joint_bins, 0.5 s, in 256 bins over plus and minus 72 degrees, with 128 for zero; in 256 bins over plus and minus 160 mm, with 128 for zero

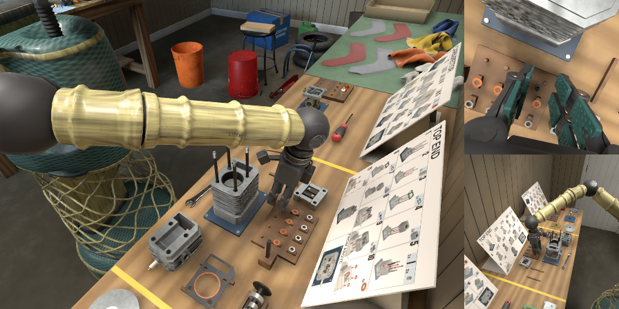R joints 122 30 48 85 -51 -78 46, 810 -180 71, -17 2 -99, 14 99 0, 34. Torso joints 463. Base. Camera 877 -678 655, -27 70 -66, 94 33 -4

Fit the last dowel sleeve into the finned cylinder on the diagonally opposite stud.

126 127 126 129 127 132 128 42 128 128 128 128
